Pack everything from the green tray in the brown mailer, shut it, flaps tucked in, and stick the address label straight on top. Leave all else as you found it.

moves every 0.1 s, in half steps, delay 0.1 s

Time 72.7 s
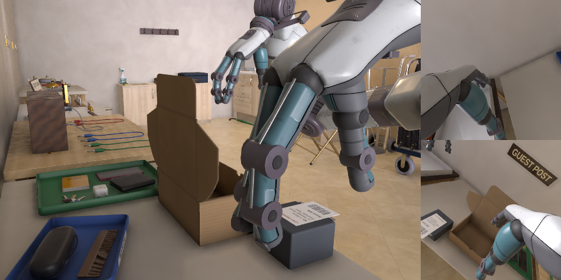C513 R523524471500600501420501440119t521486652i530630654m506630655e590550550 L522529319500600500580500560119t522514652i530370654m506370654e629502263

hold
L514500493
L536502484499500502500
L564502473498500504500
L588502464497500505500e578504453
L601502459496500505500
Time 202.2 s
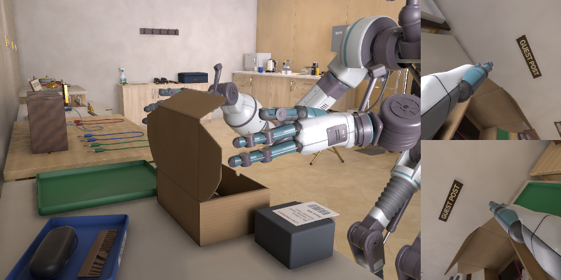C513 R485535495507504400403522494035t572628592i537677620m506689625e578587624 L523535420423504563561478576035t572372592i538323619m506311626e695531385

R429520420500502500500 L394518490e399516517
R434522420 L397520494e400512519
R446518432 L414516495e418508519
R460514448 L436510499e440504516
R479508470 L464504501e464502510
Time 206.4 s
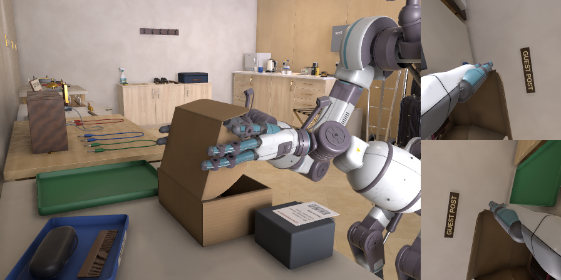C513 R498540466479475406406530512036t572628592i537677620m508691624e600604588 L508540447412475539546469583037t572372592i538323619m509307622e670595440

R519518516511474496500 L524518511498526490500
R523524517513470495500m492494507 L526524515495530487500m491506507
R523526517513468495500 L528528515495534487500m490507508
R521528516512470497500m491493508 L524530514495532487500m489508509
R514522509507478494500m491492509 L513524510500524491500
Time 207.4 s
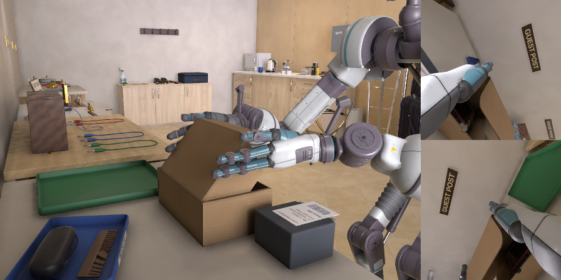C513 R506547474506491401405529492036t572628592i537677620m506691624e578587624 L519547447422492562561472574035t572372592i538323619m507310626e685572408

R489502495505476494500m492491509 L490504502504524491500m490504502
R484500497508472493500 L488504492501528489500m491503500
R481502498510472494500 L491506487499526488500m494503500
R483502494512476497500m497493507 L492504485496522489500m495505503
R484502492513480500500m498495505e438410519 L488502488494520490500m496504502
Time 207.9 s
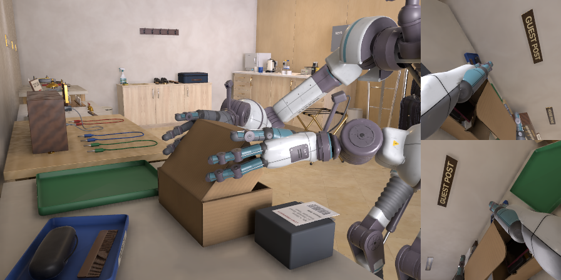C513 R503547474520499402407531481034t572628592i537677620m502687628e563569633 L517547446431499572569469566035t572372592i538323619m500312625e683552395

R484498492513480501500e451428506 L486498487492518489500m497502502e469384457
R490496498514482502500e458432505 L506486487491510491500m499499500e496420471
R499494502519482502500m500499501e465436508 L532474493488500492500m503500501e528460482
R508490506521482503500m501500500 L563458498484494492500m508500502
R512486508522482504500m501501500 L583444502482492491500m509499502
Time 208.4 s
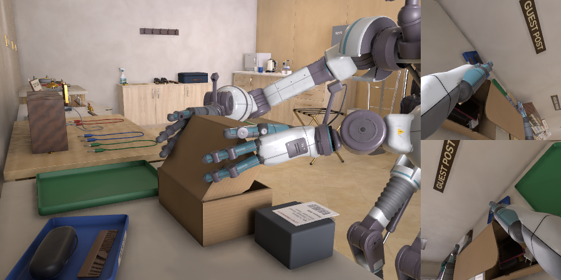C513 R500548473535513407410532470032t572628592i537677620m501683633e550549636 L519546443439511578573469561033t572372592i538323619m497314627e682530386

R511486510522482504500m502502499 L579450511476498491500m506499501
R509488509522480506500m503502498 L560462522470506488500m503497498
R506490510522480506500m504503496 L550468530467512486500m501497497
R506488510522480506500m503504496 L553472534467514486500e518436486
R508486511522480506500 L556472535467514486500
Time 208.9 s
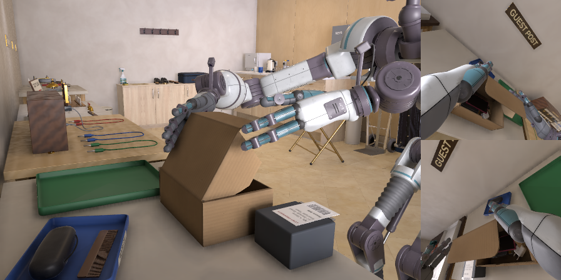C513 R503545476549533419414534461033t572628592i537677620m505686630e545539635 L537534446440534573570478568035t572372592i538323619m506311627e695519382

R510484511519480507500m500501498 L555470537467514486500
R507482512519480507500 L543472540465514486500
R508484511521480508500 L528476544465514486500
R506484510521478508500 L508482553467514485500
R506486511518478509500 L490484559470516484500e415470502
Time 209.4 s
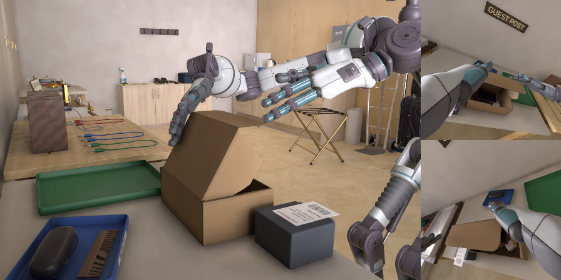C513 R506542480560549437420537453034t572628592i537677620m506687630e540531631 L551528456454563563576490564035t572372592i538323619m506310626e694508380

R503490508513486506500m500503495 L466488568471518482500e382468511
R500496504m500505493 L444490573471520482500e362470521
Rm500504495 L431494576473520483500e354468533
L429496575473518483500e356462543
Rm500502497 L442498561477514487500e383466542
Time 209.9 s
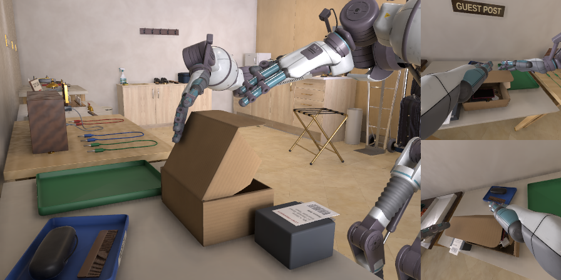C513 R507540483564557449424539448034t572628592i537677620m506687629e538526628 L541526474476584549584493553035t572372592i538323619m506310626e662500384

L459496545482510491500
Rm500505494 L480498524
Rm500504495
L501500498500500500500
Rm500498502
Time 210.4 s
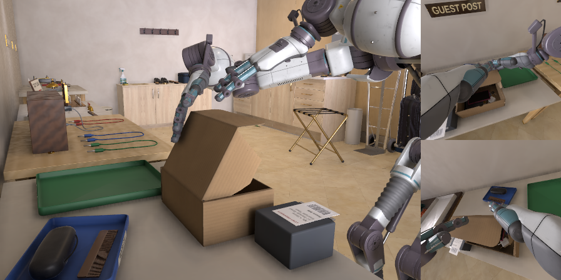C513 R507540483564557449424539448035t572628592i537677620m506689627e538527628 L532526484486591539588493547035t572372592i538323619m507310626e643494392

Rm500501497
hold
Rm500504494
Rm500504493
R501502498m500504493
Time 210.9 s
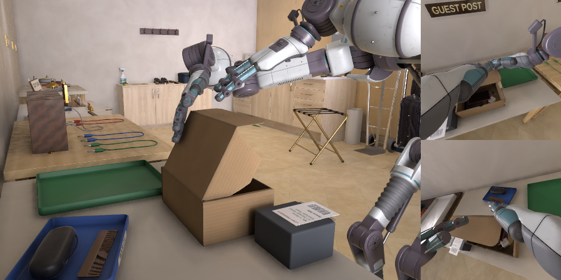C513 R507540483564557449424539448034t572628592i537677620m507687630e538527628 L532526484486591539588493547035t572372592i538323619m507310626e643494392

R501502498m500504493
Rm499504492
hold
Rm500502496
R504500500m500500501 L510514502
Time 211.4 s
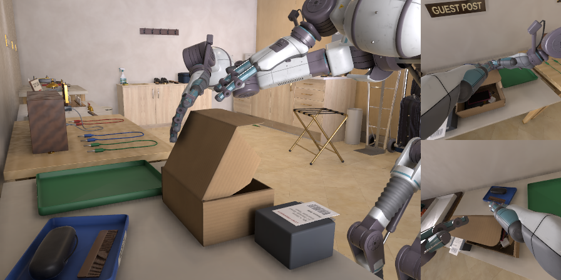C513 R507540482564557449424539448036t572628592i537677620m506691623e538527627 L532526484486591539588493547035t572372592i538323619m507310626e643494392

R516498503500504500500m500497505e502492514 L533544509504502502500
R522498504500506500500m500498503 L542562513505502503500
R514498502 L527548508505500504500
R506502501 L507534503502498505500
L495536502504496506500m499501501e510524498
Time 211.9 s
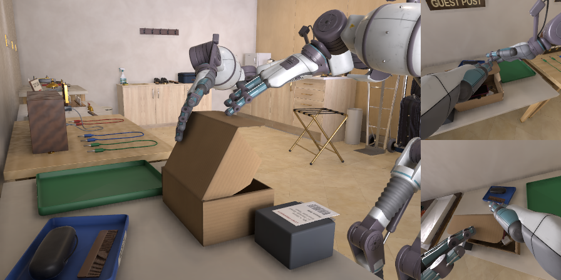C513 R511540483563557447422539450035t572628592i537677620m506690625e538526630 L539536486484589542588494547036t572372592i538323619m507309625e648501390

Rm500500501 L490540502506496510500e512528499
R502502501 L491540500508496511500
R505504503m500499501 L495542502506496510500
R511508505m500500499 L500546504506496510500m499501501
R516512508m500500499 L506548507506496510500
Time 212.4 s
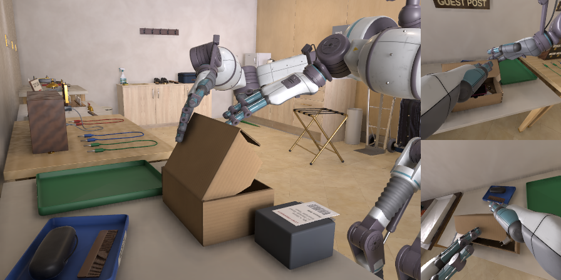C513 R511541483563557447422539450035t572628592i537677620m506690625e539526631 L537546486473586544587501550036t572372592i538323619m507310625e651510389

R516512508m500499501 L509546509504498506500m497502502
R514514507 L514544509503500504500m497502503e513526501
R513516506 L513542506502500501500m497503503
R511518505 L511542505502500501500m497503503
R509518504m499498503 L509542504502500501500
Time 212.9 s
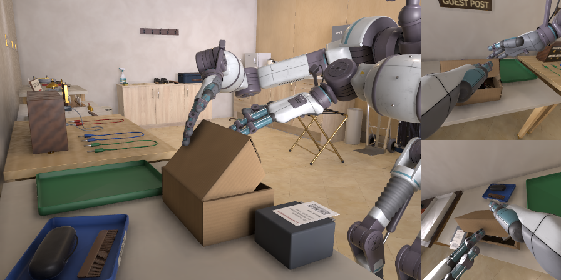C513 R516544485562558447422538450036t572628592i537677620m508691624e540528634 L540557488467583545586507551035t572372592i538323619m507311626e656519389

R509520504m498498503 L507544503504500502500m498501502
R507520503 L505544503503500504500m498501502e514526502
R507520503 L502542501501502503500m498500501
R505518503m497499501 L496538498501502503500
R504518502 L493534497501500503500
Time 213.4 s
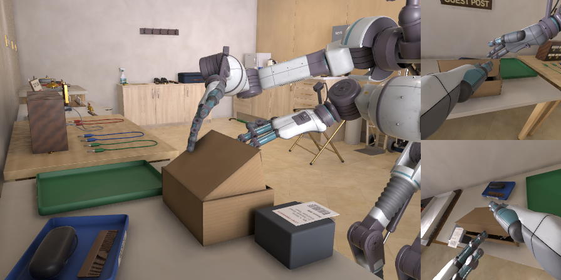C513 R518549487562558447422538450035t572628592i537677620m508690626e542529637 L542568489463582545585511551034t572372592i538323619m505312628e659527390

R502516501 L496530498m499497496
R502516501m496499501 L498526499m499497496
R504518502 L502524501m499496495
R504518502 L511518501m500499498
R504518502 L528506502m500499497e521500492
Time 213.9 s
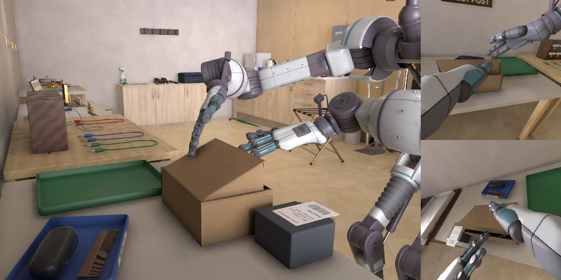C513 R519552487562558447422537450035t572628592i537677620m508690625e543531638 L542575490462581545585512551035t572372592i538323619m505311627e661533391

R504520502m495498502 L544490490e536484484
R504526502m494498501 L556470466502500501500m500497496e564468473
R504532502m494498501 L558458443504500500500m501499500e587454466
R504532500 L550452426504498500500m501500501e596444465
R502528501m495497503 L540452419504498500500e595440472
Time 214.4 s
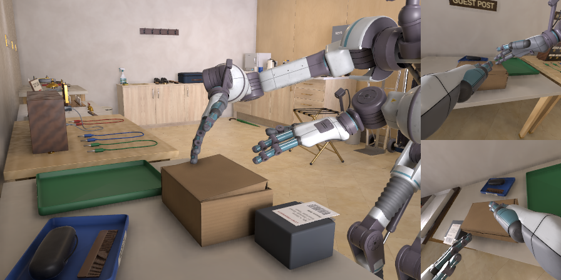C513 R520558488562558447422537450035t572628592i537677620m507689625e544533639 L555569481461580546585511552036t572372592i538323619m506310624e675528386

R499524502m495497503 L530456412e592440479
R499520502 L523460409e589444484
Rm493497504 L517464407e582446490
L514470414
R499512497m491497504 L510478432
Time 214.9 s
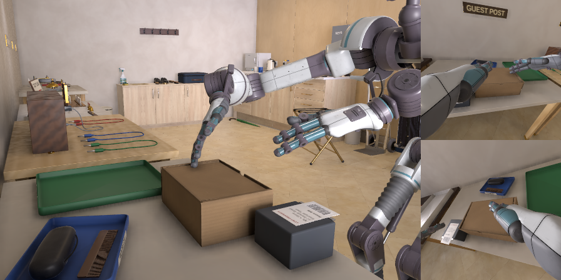C513 R520561488561558446421535450035t572628592i537677620m509689626e545534640 L563557457461579547584511553035t572372592i538323619m506310625e700512381

Rm490499502 L505486456
Rm490499501 L500494480
Rm490500500
Rm489499501
Rm489500499
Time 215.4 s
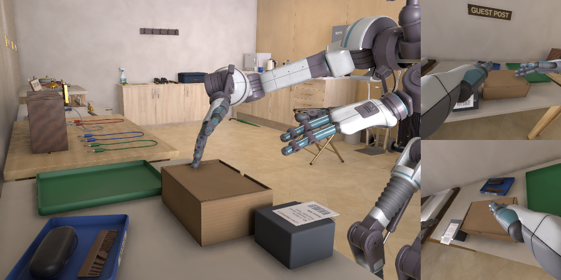C513 R520561488560559446421535450035t572628592i537677620m508688628e545534640 L564554450461579547584510552035t572372592i538323619m506310625e708508380

hold
Rm489500499
Rm489500498 L496504498
Rm489500498
Rm488499499 L496504498
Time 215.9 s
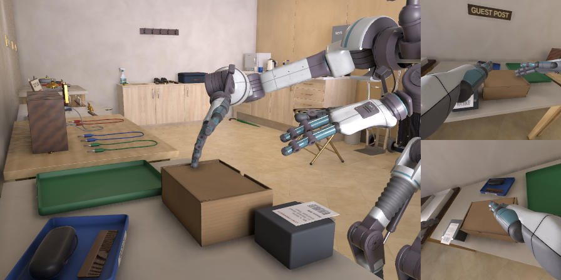C513 R521561488560559446421535449035t572628592i537677620m507690626e545534640 L564555450461579547584510553035t572372592i538323619m506310625e708508380

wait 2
Rm488500500
Lt509506503i499504505m500502502
Rm488499500 Lt526532520i497512513m500513512
Rm488498501 Lt522568543i494530526m500531522
Lt487599556i494540528m500546524
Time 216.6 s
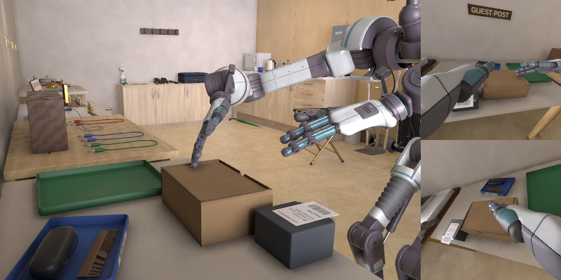C513 R521561488560559446421534449035t572628592i537677620m507690625e545534640 L564555449461579547584510553039t583380597i536327625m506314629e708508380

Rm488497502 Lt431610543i496530519m500539515
Rm488497502 Lt432573522i498520510m500527508
Rm488497503 Lt451542501m500514502
Lt482517496
Lt491504499i500505502m500504500
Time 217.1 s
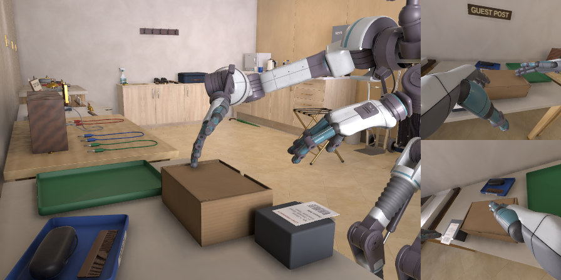C513 R521561488560559446421534449035t572628592i537677620m506689626e545534640 L564555450461579547584510552117t530506655i530369653m506367654e708508380

R498496499m489498501 L498504495495498502500t496495500i500508501m500505500
R498476499 L499506488488498503500t498490501i500511501m500508500
R491462500507502486500m491499501e484476486 L501506483480496506500t499489500i500511500m500510500
R485454499510504483500m493499501 L506508478473494510500t500490500i500510500m499511500
R474442499515506478500m508501499 L507510475469492510500t500490500i500510500m499511501
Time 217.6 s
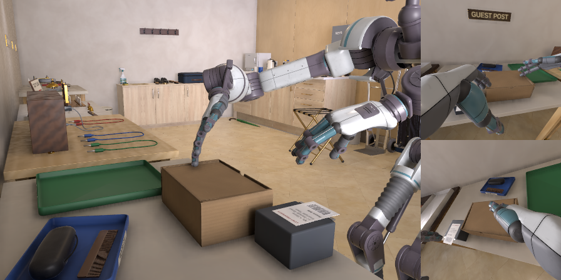C513 R520556488563557447423539450034t572628592i537677620m496688627e544532639 L564556447458582539583517553102t522502654i530382655m506378654e708509380

R467432500519506474500m511501499 L506510472468492512500t500490500i500510500m500511500
R453430507516504479500m511502498 L505512471468494512500t500489500i500510500m500511500
R443438513511502485500 L504514473469494510500t500490500i500511500m500511500e502506501
R443454517 L506514474467492509500t500490500i500511500m500511500
R455470516501500498500 L506510474466492511500t500491500i500511500m500511500
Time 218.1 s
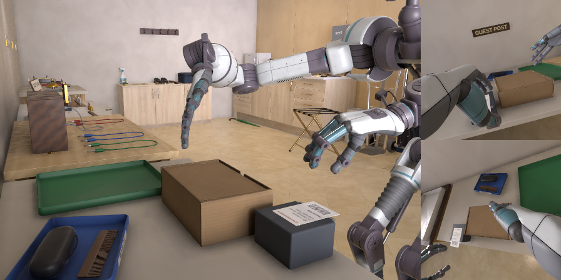C513 R510539489571551451430559460035t572628592i537677620m506689626e537523629 L565559438448585512577540549070t522487653i530398655m506395655e710512381

R473488511 L506514474468492512500t500491500i500511500m500511500
L506514474468494512500t500491500i500506500m500511500
L506514474469494510500t500491500i500506500m500505500
L505512476469492510500t500497500m500505500
R500500500 L503512479476494509500t500497500m500504500
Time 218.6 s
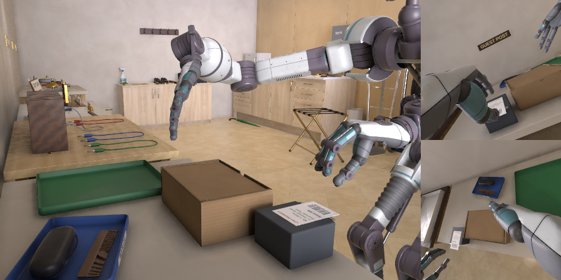C513 R503535492571551452430560461035t572628592i537677620m506689626e536521628 L566562429440578483569561538041t522473654i530412655m506411655e710516382

L501510485482496505500t500498499i500503499m500502499
L502506490490498502500t500499500i500501500m500501500
Lt500499500i500499500
L500500500i500499500
hold
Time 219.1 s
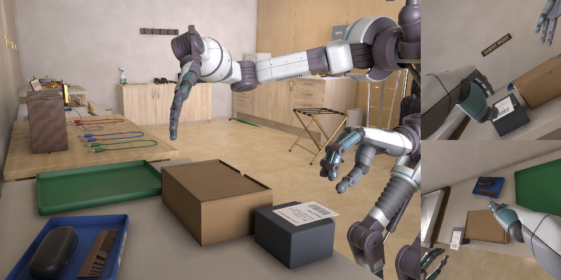C513 R503535491571551452430560461035t572628592i537677620m506689626e536521628 L567563425437572470565569531035t522470653i530415655m506414654e710519383

hold
hold
hold
R497500501 L502498501
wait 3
L495522497500498500500
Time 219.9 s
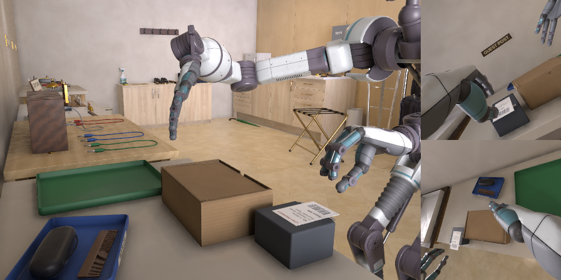C513 R503535492571551452430560461035t572628592i537677620m506689626e536521628 L567563426438572470565569531035t522470653i530415654m506414655e710519383

L488546497e479516501
L483564494
L477564492500498500500
L470548488
L463520485
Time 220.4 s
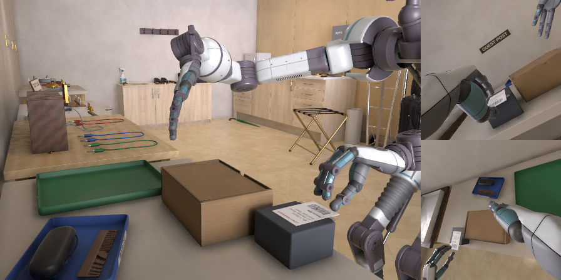C513 R503535492571551452430560461035t572628592i537677620m506689626e536521628 L564575424438572469565569532035t522470653i530415654m506414655e705525383

L473494487
L487480494
L499484497
L500494500
Le496494498
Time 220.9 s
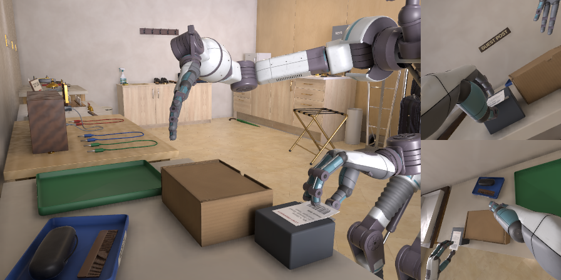C513 R503535492571551452430560461035t572628592i537677620m506689626e536521628 L558575422438572469565569532035t522470653i530415654m506414655e702526384

hold
L500500500
Lt500498500i500501500m500502500
Lt500495500i500504500m500505500
Lt500495500m500505500
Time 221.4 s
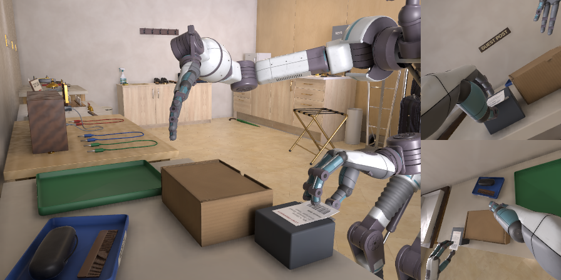C513 R503535492571551452430560461035t572628592i537677620m506689626e536521628 L558575422438572469565569532034t522469653i530415654m506415655e701525383

Lt500495500i500504500m500505500
Lt500496500i500504500m500505500
Lt500496500i500504500m500505500
Lt499496500i500504500m500505500
Lt499495500i500504500m500505500
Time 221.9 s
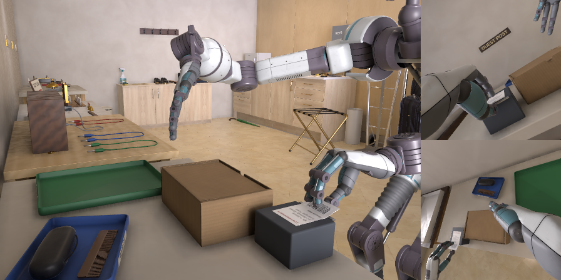C513 R503535492571551452430560461035t572628592i537677620m506689626e536521628 L558575422438572469565569532020t522462653i530421654m506423655e701525383

Lt500495500i500504500m500505500
Lt500495500i500504500m500506500
Lt500495500i500504500m500506500
Lt500495500i500505500m500506500
Lt500495500i500505500m500505500
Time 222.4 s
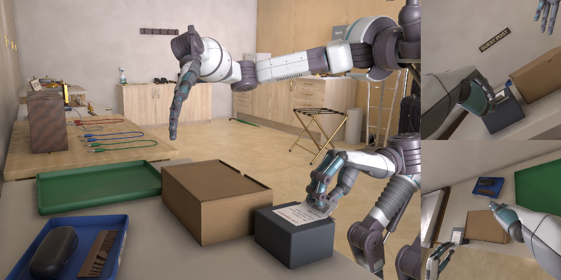C513 R503535492571551452430560461035t572628592i537677620m506689626e536521628 L558575422438572469565569532006t521455654i530427655m506431655e701525383

Lt500494500i500505500
L500500500i500505500m500501499
Lt500496498i500501499m500503498
Lt501492496i500503498m500505497
Lt501489495i500505497m501506497
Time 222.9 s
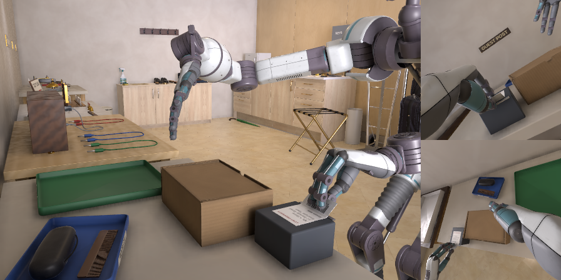C513 R503535492571551452430560461035t572628592i537677620m506689626e536521628 L558574422438572469565569532000t521452654i530433655m506433655e702525383

hold
L502500501t501489497
Lt501490497m500505498
L504498502
hold
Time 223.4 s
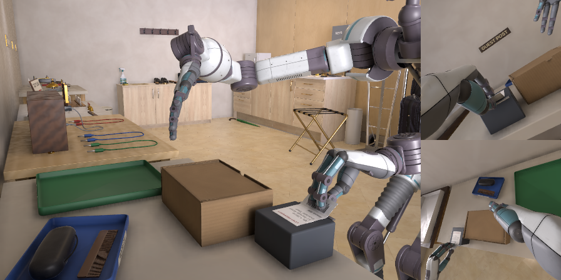C513 R503535492571551452430560461035t572628592i537677620m506689626e536521628 L558575422438572469564569532000t522451653i530434654m506434655e702525383

L504496502m500506498
L505496503
hold
L504498502
L502498501
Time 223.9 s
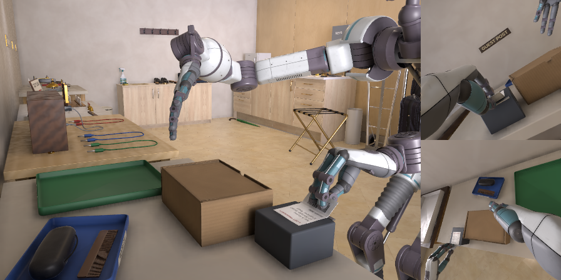C513 R503535492571551452430560461035t572628592i537677620m506689626e536521628 L559574422438572469564569532000t522450653i530433654m505434655e702525383

hold
hold
L500498500
L496486498
L493470497
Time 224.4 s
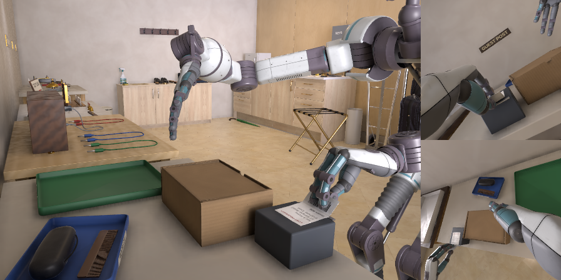C513 R503535492571551452430560461035t572628592i537677620m506689626e536521628 L559574422438572469565569532000t522450653i530433654m505435655e702525383

L489456495
L487448494499500502500e496478494
L491436496496500509500e498478495
L492430503491500514500
L472438522491500515500
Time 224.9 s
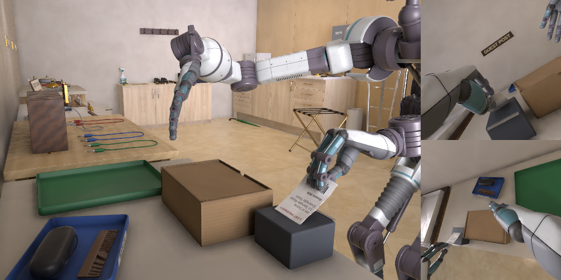C513 R503535492571551452430560461035t572628592i537677620m506689626e536521628 L556561421436570468563571531000t522450653i530433654m505435655e702520382

L445452542493500514500
L423466555495500511500e403528509
L416476560496502509500e393528516
L415484564496502509500e392532522
L416490562496500509500e392534529
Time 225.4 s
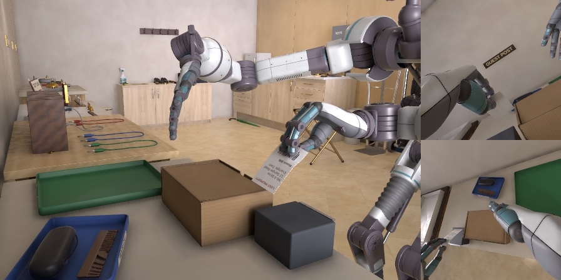C513 R503535492571551452430560461035t572628592i537677620m506689626e536521628 L541548432428560465554580527000t522450653i530433654m505435655e683525384

L416496562496500509500e395534535
L415506564496502509500e399534541
L416512562496502509500e405534546
L419516559497500507500e413532548
L436514547497500505500e432524541
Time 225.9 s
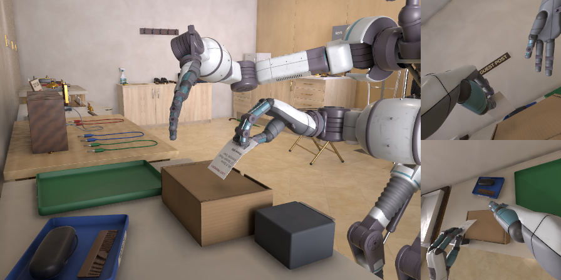C513 R503535492571551452430560461035t572628592i537677620m506689626e536521628 L517548449424553463548585523000t522450653i530433654m505435655e655535394

L458510533497502505500e456516528
L482506516
L496500505
hold
L501500498t500492497m501505497
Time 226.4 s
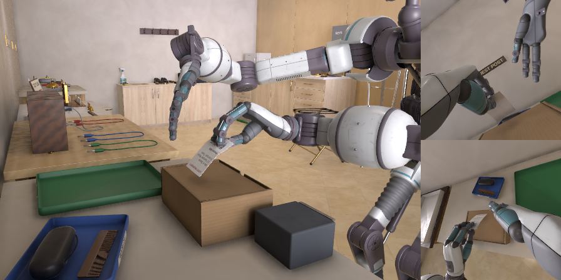C513 R503535492571551452430560461035t572628592i537677620m506689626e536521628 L507550457422550463545587521000t522450653i530433654m505435655e644538401

hold
hold
L502520501495502497500t499493498m500504498
L504540502489506495500t499494498i499504498m500503498
L509550504491506496500i499504499e512510499
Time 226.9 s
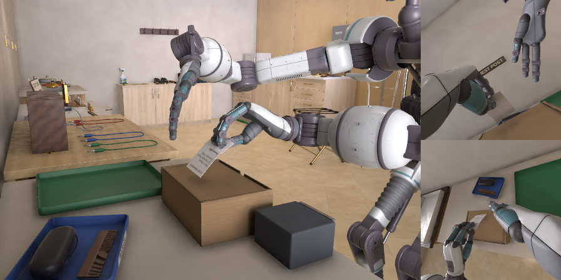C513 R503535492571551452430560461035t572628592i537677620m506689626e536521628 L507551457422550462546587520000t522451653i530433654m506436654e645539401

L514548507i500503499e508512502
L515544509498500499500t500495499i500503499m500503499
L514536509
L509522504
L504508502
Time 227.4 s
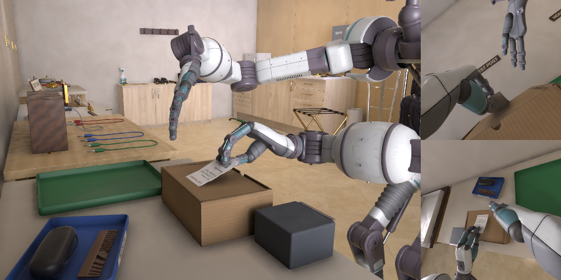C513 R503535492571551452430560461035t572628592i537677620m506689626e536521628 L511564459422550462548587515000t521451653i530433654m506435655e647543402

hold
hold
R509506482 L498500499503502493500
R518510462e493502477 L497500496507504486500
R530516437e491504463 L495500496510504478500
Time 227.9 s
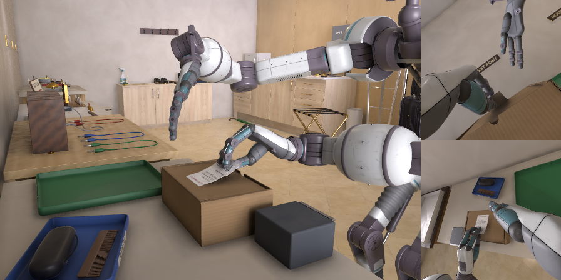C513 R503535490571551451430560461035t572628592i537677620m506689626e536521627 L511565459423552463550585515000t521451653i530433654m505435655e648543402

R537520422e489510448 L494502495514506471500
R540524415e491514440 L494504495514504469500
R540526415e491514438 L493506497514502469500
R541528418e493516439 L495504497512500475500
R541536427e497520445 L496502498509500482500t499496499
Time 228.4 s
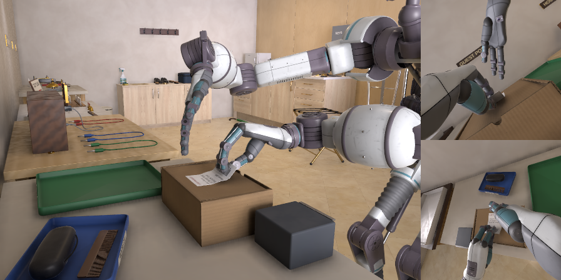C513 R513541470571551452430560460035t572628592i537677620m506689626e533524613 L510567458437573472569568522000t522451653i530433654m505435655e646535399

R536540446500500500500e502520463
R529542467e504520482 L500498500
R517542488
R508536502
R505530509
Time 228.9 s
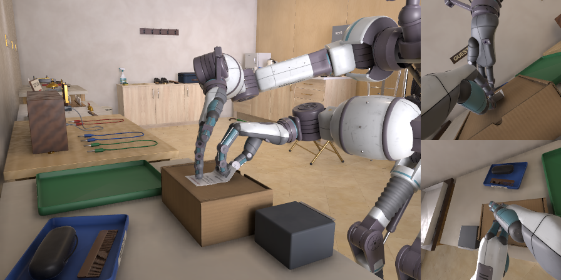C513 R521551458571551452430560460035t572628592i537677620m508689626e534529604 L510568458443579475575562525000t521451653i530433654m505435655e645532398

R505532509m496500500
R502528505m495501500 L498504499501500498500
Rm490500500
Rm487502499
Rm485502498
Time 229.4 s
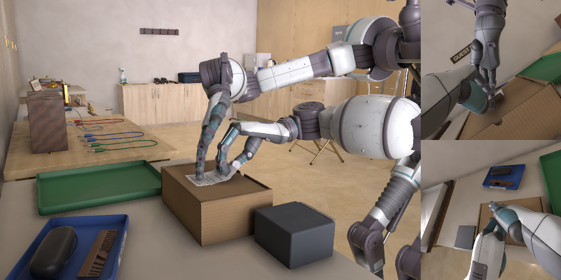C513 R522555459568554450427556460034t572628592i537677620m516688627e535531607 L510567458444579475575562525000t521451653i530433654m505435655e645532398

Rm484502498 Lt500496499i500502500m500502499
Rm483502497 L496500498t500499500i500501500m500501500
Rm482502497 Lt500501500i500499500m500499500
Rm482502497 L498500499
Rm484502497 L498500499t500501500i500499500m500499500
